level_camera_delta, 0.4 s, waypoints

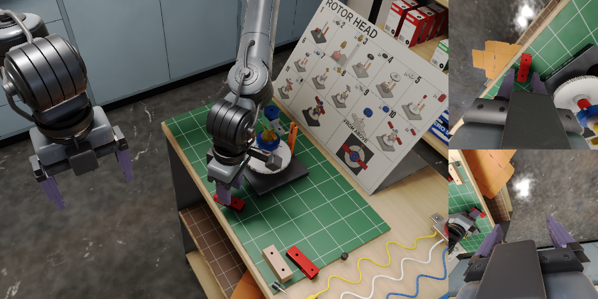R -199 492 364, 0 100 0, -88 0 -48, 94. L 8 718 513, 0 100 0, 50 0 86, 37. Base. Camera 1619, 0 75 66, 100 0 0

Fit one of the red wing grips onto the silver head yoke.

L499537502499501500500 B500500500
